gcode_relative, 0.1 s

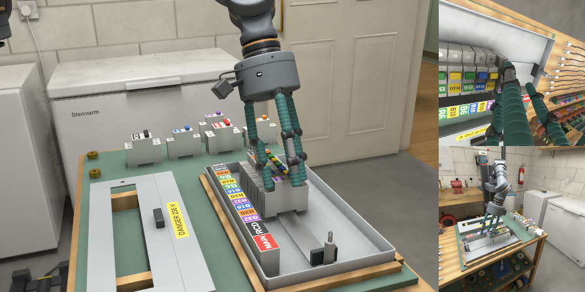R 688 -330 102, 6 -42 -90, 84 -47 27, 53. Base. Camera 440 -896 428, 21 89 -40, 97 -25 -5

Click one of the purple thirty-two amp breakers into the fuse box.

G91 G1 X-0.1 Y0.4 Z-4.3 A0.0 B0.0 C0.0 S42.6
